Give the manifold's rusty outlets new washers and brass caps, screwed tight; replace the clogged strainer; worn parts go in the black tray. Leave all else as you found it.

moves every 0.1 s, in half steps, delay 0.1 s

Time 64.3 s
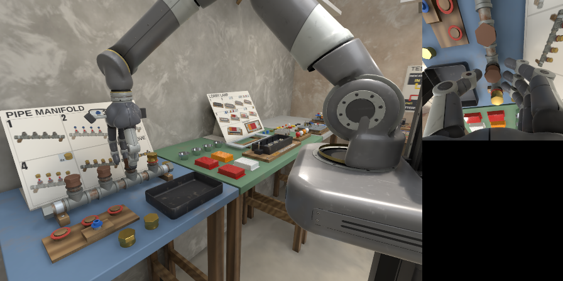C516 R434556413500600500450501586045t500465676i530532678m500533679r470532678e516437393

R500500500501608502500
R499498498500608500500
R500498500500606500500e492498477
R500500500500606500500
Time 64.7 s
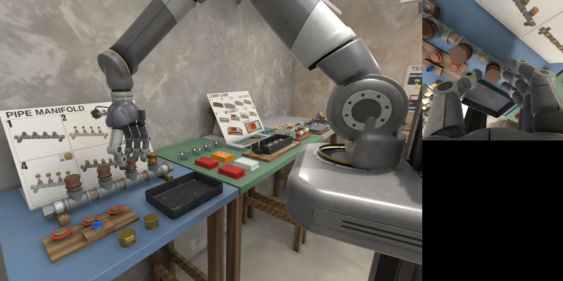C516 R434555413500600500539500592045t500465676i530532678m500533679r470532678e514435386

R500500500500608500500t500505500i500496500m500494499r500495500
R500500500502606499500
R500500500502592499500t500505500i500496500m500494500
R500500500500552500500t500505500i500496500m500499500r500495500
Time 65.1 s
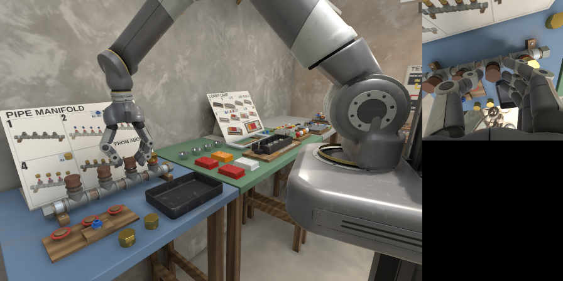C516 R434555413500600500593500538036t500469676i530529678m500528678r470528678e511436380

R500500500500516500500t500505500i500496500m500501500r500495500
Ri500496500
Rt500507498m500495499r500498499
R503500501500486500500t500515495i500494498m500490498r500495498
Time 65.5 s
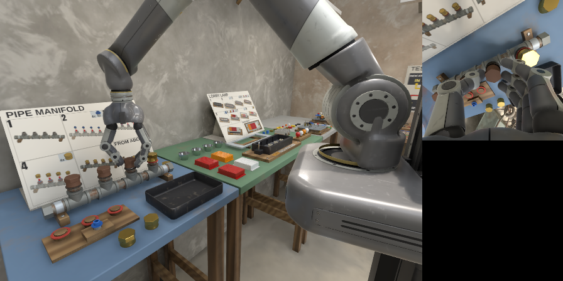C516 R434555413500600500595500531034t500472676i530525678m500529678r470524678e511436379

R503500501500444500500t500511496i500497499m500492499r500497499
R503500501500406500500t500511496m500493498r500497499e512498530
R503498501500392500500t500511496i500499500m500492498
R502498503500390500500t500514495i500496499m500489497r500496499
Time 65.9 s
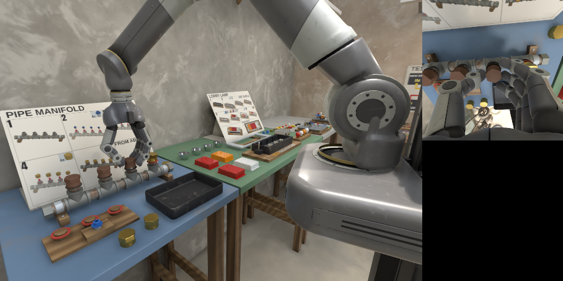C516 R433556413500600500570500572030t500475675i530522677m500528678r470520676e512435382

R502498503500390500500t500515495m500488497r500496499
R502498503500390500500i500496499
R500498504500390500500i500498500r500498500
R500498504498390501500t500511497i500501501m500489498r500500501
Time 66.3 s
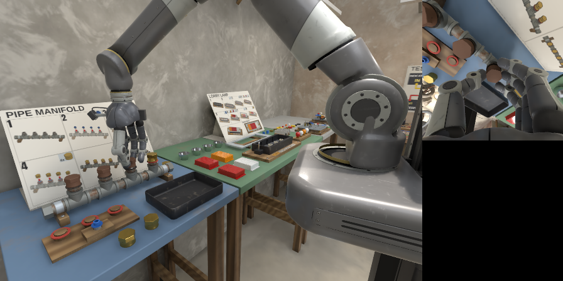C516 R434556413500600501483499599029t500476675i530517676m500528678r470517675e515436389

R498498505498392501500t500509497i500502501m500490498r500502501e514506536
R498498504500394500500t500507498i500503501m500491498r500503501
R497500502500394500500t500506499i500503501m500493499r500503501
R497500502500396500500t500504499i500504501r500503501
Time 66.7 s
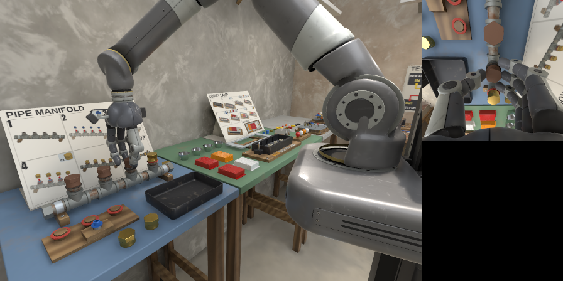C516 R434555413500600500423500564030t500475676i530519677m500528678r470518676e517436394

R497500502500396500500t500504499m500494499r500503501
R498500501500394500500t500503499m500495499
R497500499500394500500t500503499i500502500m500496499r500502500e510512534
R497500499499396498500t500504499
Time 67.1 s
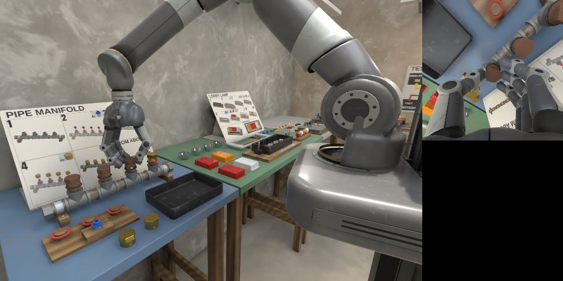C516 R434555414500600501400500490031t500473676i530523677m500527679r470521677e519438399

R497500499499396498500t500506498i500500499m500495499
R499500498500396500500t500509497i500498499m500494498r500498499
R499500498500394500500t500511497i500497500m500492498r500497500
R499500498500396500500t500512496i500497500r500497499
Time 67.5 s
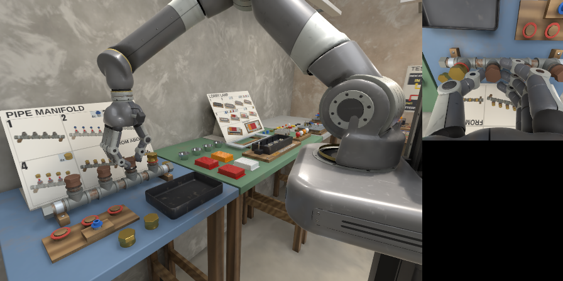C516 R434555414500600500446500416030t500473676i530522677m500527679r470521677e521441407

R499500498500396500500r500497500
R498500497500396500500t500510497r500499500
R500500496500396500500t500508498i500501500m500493498r500501500e507516528
R500500496500396500500t500505498i500502500m500494498r500502500e509522536
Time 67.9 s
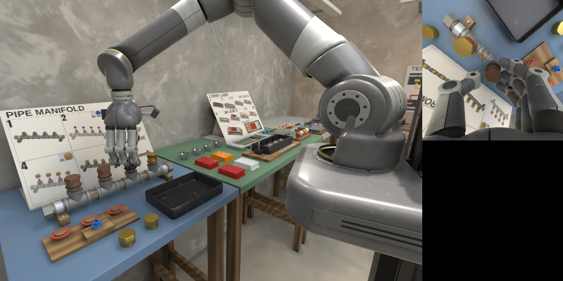C516 R434555414500600500512500401030t500474676i530520677m500527679r470519677e523443411

R502500495499396498500t500504499i500503501r500503501e513540559
R501500497499408498500t500503499i500501500m500497499r500501500e516552569
R500500500500448500500t500502500i500499500m500500501r500499500
Rt500500499i500499500m500502501r500499500
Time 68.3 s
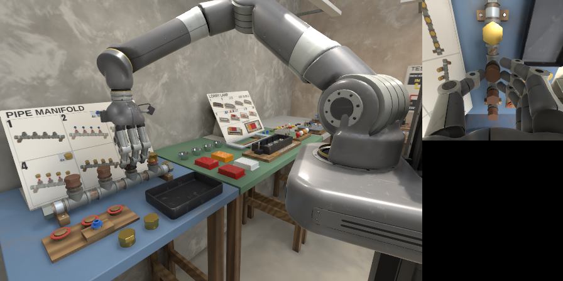C516 R434555414500600500574500433032t500473676i530522677m500527679r470521677e526451423

R501500497500504500500t500498500i500501500m500502500r500501500
R502502499500522500500t500497500i500503500m500504500r500504500
R502502499500558500500t500495500i500507500m500505499r500508500e490468458
R501500497500588500500t500493500i500509501r500510501e482450432
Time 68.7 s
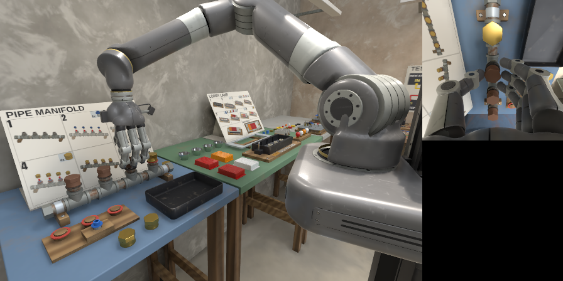C516 R434556413500600500565500424037t500470676i530523677m500530679r470522677e526451423

R497494499500600500500t500495500i500508501r500509501
R499496503500604500500
R500500504500604500500i500503500
R502500499500602500500
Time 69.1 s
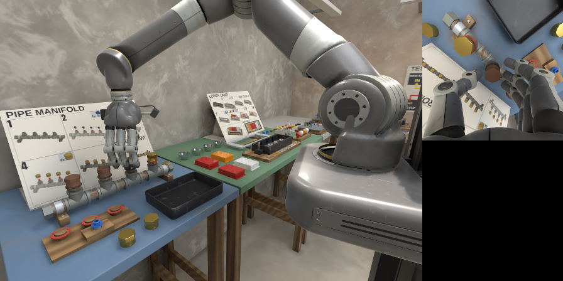C516 R434555414500600500494500400045t500465676i530531678m500533678r470532678e523443412

R501500497500602500500r500501500
R500500500501602502500
R501500502500602500500
R500498500500602500500
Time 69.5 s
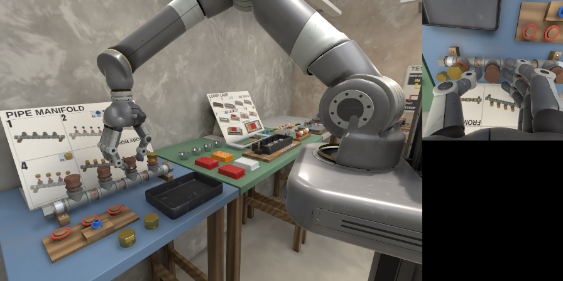C516 R434555413500600500419500441045t500465676i530533678m500533678r470533678e521440405

R500500500500602500500
R500500500500602500500
R500498500500602500500
R500500500500604500500e494494478
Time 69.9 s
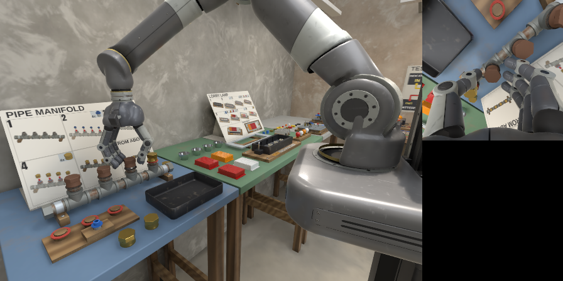C516 R434555413500600500401500516045t500465676i530533678m500533678r470533678e519438398

R500500500500606500500
R501500502500606500500
R500498500500606500500
R502500499500606500500
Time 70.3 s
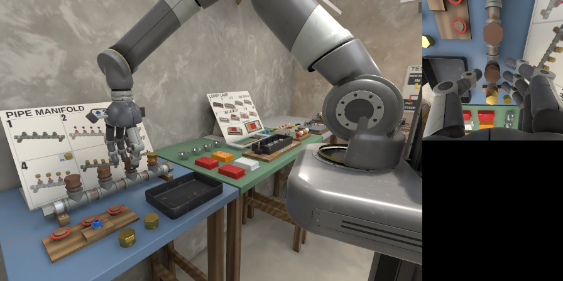C516 R434555414500600500436500577045t500465676i530533678m500533678r470533678e517437394

R500500500502608499500
R500500500502608499500e492496477
R499500498501606502500
R501500502501606502500
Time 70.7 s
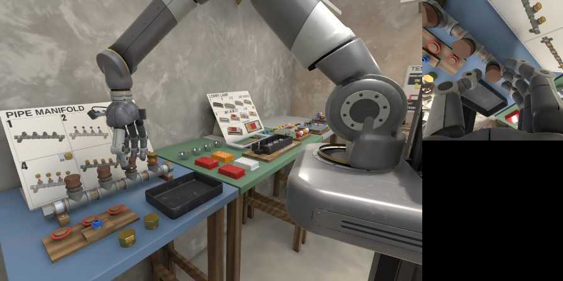C516 R434555413500600500523500597045t500465676i530533678m500533678r470533678e515436387

R500498500500608500500
R499500498500608500500t500506500i500495500m500495500r500495500
R500500500500606500500
R500500500500586500500m500495500
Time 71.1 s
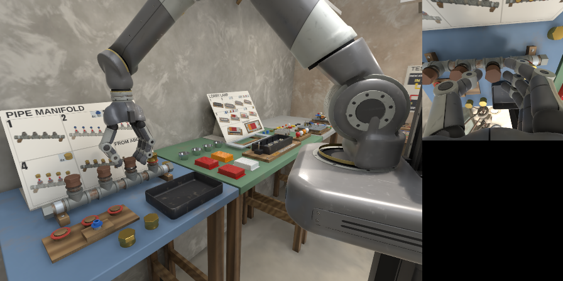C516 R434555413500600500587500549039t500468676i530530678m500530678r470530678e512435381

R500500500500544500500t500506500i500495500m500495500r500495500
Ri500496500m500495500r500495500
Rt500502499i500499500m500499500r500499500
Rt500511496i500496499m500495498r500496499
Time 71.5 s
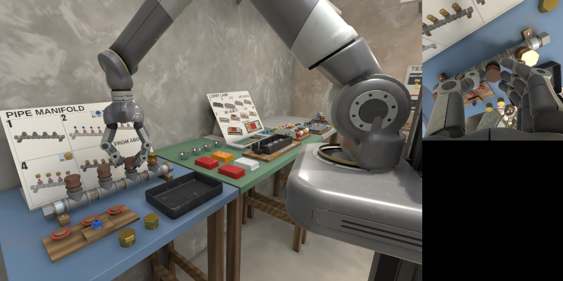C516 R434555413500600500595500531032t500472676i530525678m500527679r470525678e512435379

R500500500500478500500t500520492i500492497m500490496r500492497
R500500500500436500500t500522491i500491497m500488496r500491497
R503498501500402500500t500520493i500492498m500486497r500492498e512498530
R504498502500392500500t500517494i500496499m500485496r500496499
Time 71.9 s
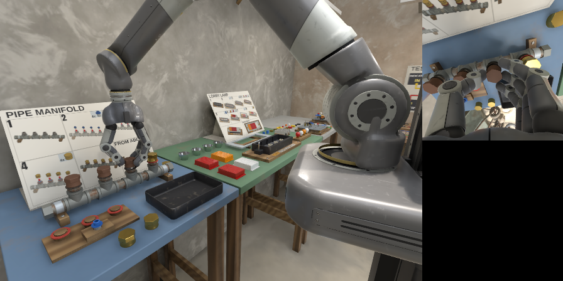C516 R433555413500600500574500567029t500477674i530517675m500529678r470517675e513436383

R505498504500390500500t500514495i500499500r500499500
R503498505500390500500t500511496i500502501m500488497r500502501
R501498506500390500500t500507498i500504502m500490498r500504502
R501498506498390501500t500505499i500505502m500491499r500505502
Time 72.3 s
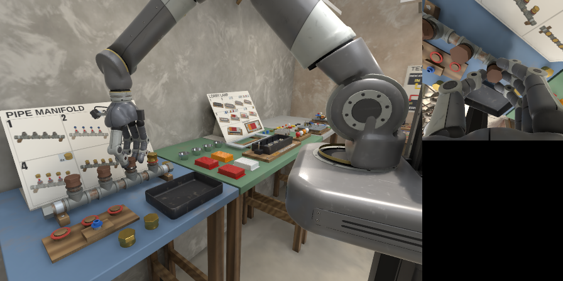C516 R434555413501600500510500599029t500476675i530517675m500529678r470516675e514436387

R500498504498390501500t500504499i500505501m500493498r500505501e515504535
R498498504500392500500t500504499m500493499
R498500504500394500500t500503499i500503501m500495499r500503501
R497500502498396501500t500504499m500494499
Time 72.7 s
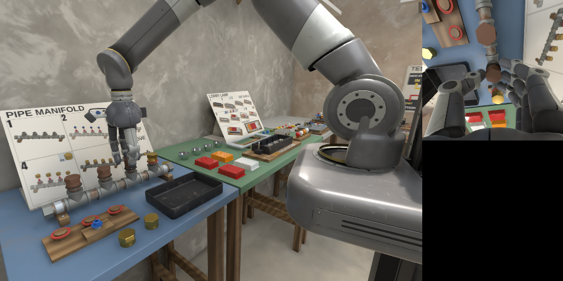C516 R434555413501600500434500576031t500474676i530522677m500527678r470521677e517436393

R498500501498396501500t500508498i500499500m500493498r500499500
R498500501500394500500t500509497
R497500499500394500500m500492498
R497500499500394500500t500508498e512510533
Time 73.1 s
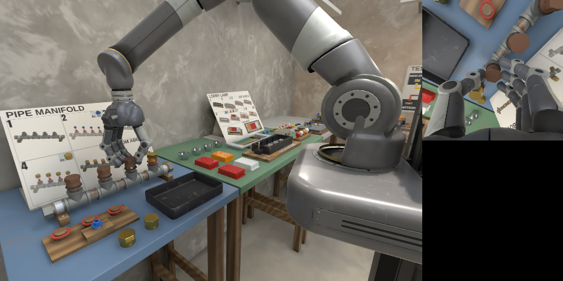C516 R434555414500600500400500496030t500474676i530522677m500527678r470521677e519438400

R497500499500396500500m500493498
R497500499500396500500t500507498
R496498498500394500500t500506498
R498500497500394500500i500501500r500501500
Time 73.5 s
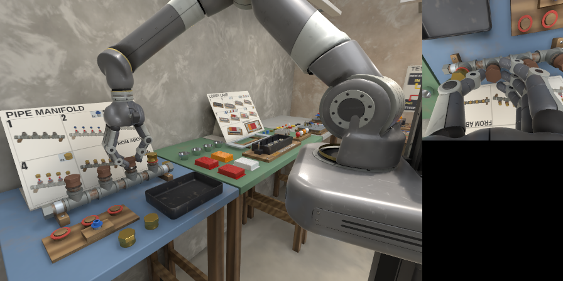C516 R434555414500600501432500426030t500474676i530521677m500527678r470521677e521440406

R498500497500394500500m500494498
R499498498500396500500
R499500498499396498500t500508498i500499500m500493498r500499500
R500500496499394498500t500510497i500498500m500492498e508518530
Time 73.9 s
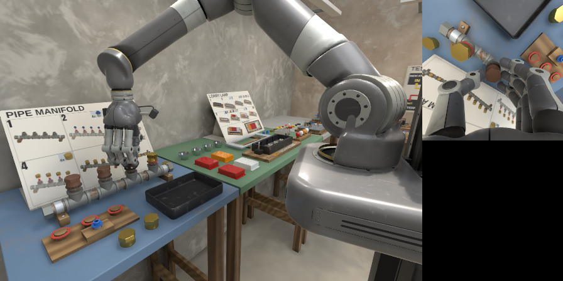C516 R434555414500600501495501400031t500473676i530522677m500527678r470522677e522442410

R501500497500396500500r500498500e512526541
R502500496500396500500e518544564
R501500497499416498500t500505499m500496499e516550565
R501500497497456499500t500501500i500501500m500499500r500501500
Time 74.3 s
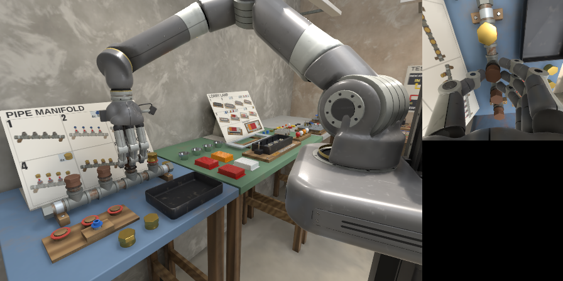C516 R434555414500600500571500430030t500474676i530520677m500527678r470520677e526451422

Rt500498500i500502500m500501500r500503500
R501500497500504500500t500497500i500504500m500503500r500504500
R502500499500528500500t500496500i500505500m500504500r500505500e497486486
R502502499500566500500t500493499i500509500m500507499r500509500e487458450
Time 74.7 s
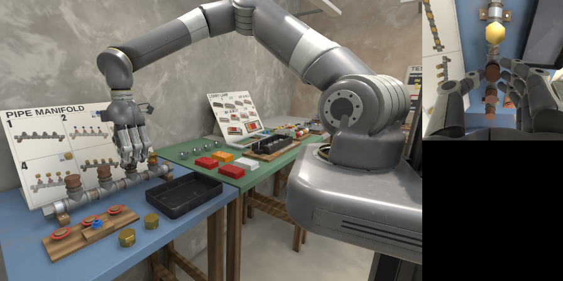C516 R434555413500600500569500427036t500470676i530524677m500529678r470524677e526450422

R502500499500594500500i500508501m500504500r500508501e483452434
R497496499501602502500i500507501r500507501
R499498503500602500500t500498500
R502498503500602500500
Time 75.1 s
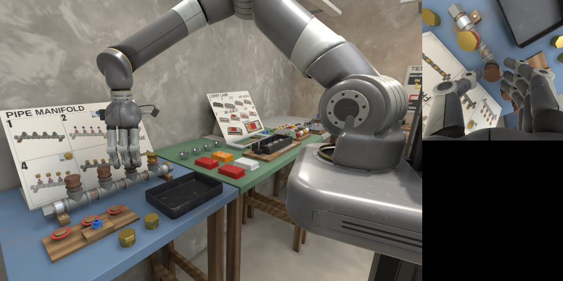C516 R434555413500600500511500401046t500465676i530531678m500534678r470531678e523444413

R500498500500604500500
R499498498500602500500i500501500
R500500500500602500500
R500500500500602500500
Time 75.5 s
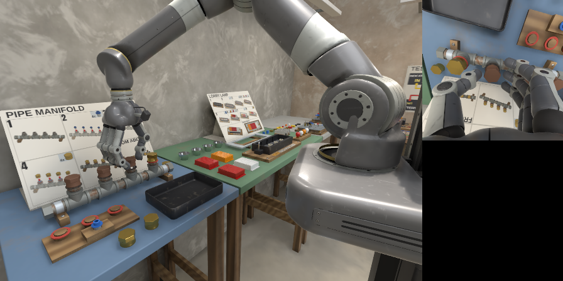C516 R434555413500600500429500429046t500464676i530533678m500534678r470532678e521440405

R502500499500602500500
R500500500500602500500e494492481
R500500500500602500500
R500500500500604500500
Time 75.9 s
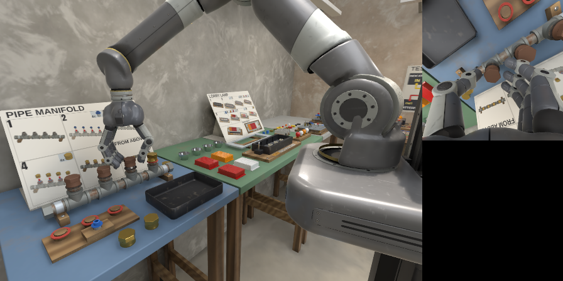C516 R434555413500600500400500500046t500464676i530533678m500534678r470532678e519438400

R500500500500606500500
R500500500500606500500
R501498502500606500500
R500498500500606500500
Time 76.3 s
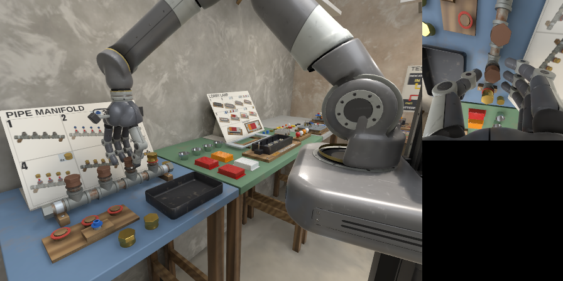C516 R434555413500600500424500565046t500464676i530533678m500534678r470532678e518437396

R502500499500606500500e494496478
R500502500500608500500
R501500502500608500500
R500498500502606499500
